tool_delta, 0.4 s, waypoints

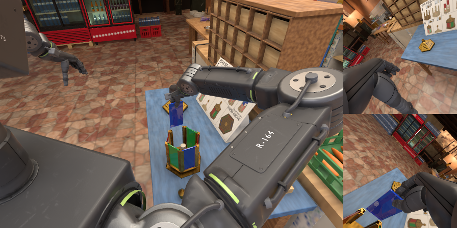R -7 407 602, -5 99 15, -36 -16 92, 0, tips 13 33 104, 20 45 105, 6 45 105, -8 35 47, -18 34 43. L -382 297 656, 0 100 0, -36 0 -93, 81, tips 13 10 103, 18 -89 104, 3 -90 105, -11 -90 102, -24 -88 86. Base. Camera 683, -4 60 80, 100 6 0

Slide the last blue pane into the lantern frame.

R499499504500500501500t502511496i498493497m499494497r500500500l500500500 L500500500500500500500 B500500500
